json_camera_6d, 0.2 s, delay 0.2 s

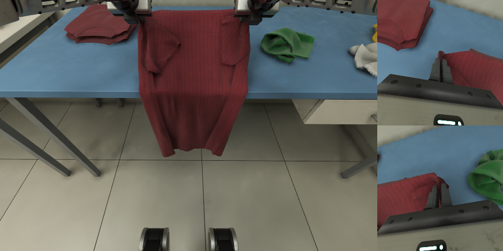R 185 -352 559, 1 -24 97, 100 2 -1, 8. L -159 -358 563, 2 -24 97, 100 2 -1, 4. Base. Head 0 52. Camera 1157, 0 -62 -79
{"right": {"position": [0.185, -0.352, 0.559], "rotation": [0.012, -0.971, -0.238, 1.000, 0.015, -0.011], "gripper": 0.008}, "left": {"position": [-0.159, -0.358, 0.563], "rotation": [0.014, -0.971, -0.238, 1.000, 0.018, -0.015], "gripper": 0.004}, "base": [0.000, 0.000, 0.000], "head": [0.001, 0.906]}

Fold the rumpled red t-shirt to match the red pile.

{"right": {"position": [0.187, -0.352, 0.561], "rotation": [0.014, -0.971, -0.237, 1.000, 0.019, -0.019], "gripper": 0.005}, "left": {"position": [-0.162, -0.358, 0.565], "rotation": [0.016, -0.971, -0.237, 1.000, 0.017, -0.004], "gripper": 0.000}, "base": [0.049, 0.000, -0.002], "head": [0.001, 0.906]}
